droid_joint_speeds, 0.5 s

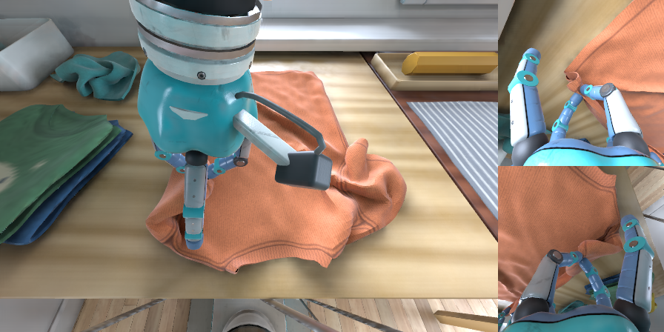R joints 65 13 -75 114 60 -88 16, 259 53 64, -1 19 -98, -3 98 19, 0, tips 0 -7 120, 75 0 122, 0 5 118, -75 0 122. L joints 88 17 -95 55 -84 71 -33, 548 68 44, 2 7 -100, 3 -100 -7, 0, tips 0 8 121, 75 0 122, 0 -5 118, -75 0 122. Torso joints 399. Base. Head 0 56. Camera 148 0 239, 56 0 -83, 0 -100 0

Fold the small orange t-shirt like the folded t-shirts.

[-0.14, 0.36, 0.02, 0.30, -0.01, 0.10, -0.10, 1.00, 0.000, 0.000, 0.000, 0.000, 0.000, 0.000, 0.000, 0.000, 0.000, 0.000, 0.000, 0.000, 0.03, -0.21, -0.03, -0.19, -0.04, 0.02, 0.07, 1.00, 0.000, 0.000, 0.000, 0.000, 0.000, 0.000, 0.000, 0.000, 0.000, 0.000, 0.000, 0.000, 0.000, 0.000, 0.000, 0.000, 0.00, 0.00]
